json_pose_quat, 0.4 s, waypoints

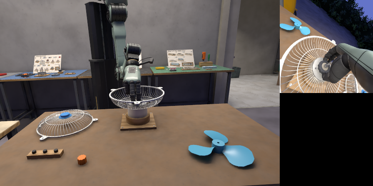R 485 -218 127, 0 0 -100, 68 -73 0, 41, tips 11 27 148, 33 87 150, 8 86 150, -14 52 67. Base. Camera 1068 -724 390, -71 64 -29, 68 73 -4
{"arm": {"position": [0.485, -0.218, 0.127], "rotation": [0.000, -0.931, -0.365, -0.002], "gripper": 0.041, "thumb": [0.011, 0.027, 0.148], "index": [0.033, 0.087, 0.150], "middle": [0.008, 0.086, 0.150], "ring": [-0.014, 0.052, 0.067]}, "base": [0.000, 0.000, 0.000]}

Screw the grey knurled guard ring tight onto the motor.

{"arm": {"position": [0.486, -0.217, 0.127], "rotation": [0.000, -0.935, -0.354, -0.002], "gripper": 0.043, "thumb": [0.012, 0.026, 0.148], "index": [0.033, 0.088, 0.150], "middle": [0.008, 0.087, 0.150]}}
